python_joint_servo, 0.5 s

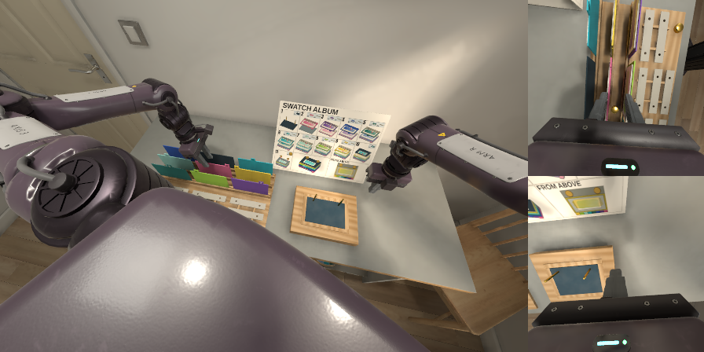R joints 92 1 -126 53 -61 22 120, 595 -58 153, 1 0 -100, 45 -89 1, 0. L joints 99 104 -121 100 -64 8 23, 316 493 156, 10 -24 -97, -89 -45 2, 32. Torso joints 857. Base. Head 39 58. Camera 109 46 753, 41 33 -85, 62 -78 0
right.servo_j([1.600, 0.020, -2.200, 0.923, -1.056, 0.379, 2.103])
right.gripper.move(0.000)
left.servo_j([1.730, 1.807, -2.108, 1.750, -1.109, 0.144, 0.408])
left.gripper.move(0.032)
torso.move(0.857)
base.move(0.000, 0.000, 0.000)
head.move(0.674, 1.014)

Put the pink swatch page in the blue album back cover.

right.servo_j([1.602, 0.024, -2.198, 0.930, -1.056, 0.376, 2.105])
left.servo_j([1.646, 1.659, -2.240, 1.625, -0.881, 0.207, 0.436])
left.gripper.move(0.000)
